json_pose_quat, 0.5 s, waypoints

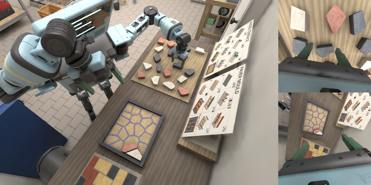R 470 12 496, 19 31 -93, 39 85 36, 110. L 239 612 85, 1 0 -100, -97 -22 -1, 75. Base. Camera 807 -50 927, -48 28 -83, 52 86 -1
{"right": {"position": [0.470, 0.012, 0.496], "rotation": [0.062, 0.213, 0.959, 0.176], "gripper": 0.110}, "left": {"position": [0.239, 0.612, 0.085], "rotation": [0.002, -0.782, 0.623, -0.003], "gripper": 0.075}, "base": [0.000, 0.000, 0.000]}

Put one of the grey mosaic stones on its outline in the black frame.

{"right": {"position": [0.470, 0.012, 0.495]}, "left": {"position": [0.141, 0.786, 0.083], "rotation": [-0.001, -0.704, 0.710, 0.000]}}
